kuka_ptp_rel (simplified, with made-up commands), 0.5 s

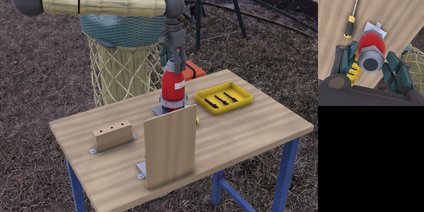R joints 110 51 73 122 -80 -82 152, 614 -169 222, 0 1 -100, -99 -12 0, 68. Torso joints 732. Base. Camera 1723 -943 913, -71 45 -54, 55 84 -2

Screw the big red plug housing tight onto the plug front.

PTP_REL {A1 -0.89, A2 0.16, A3 0.91, A4 -0.04, A5 -0.43, A6 -0.30, A7 -32.21}
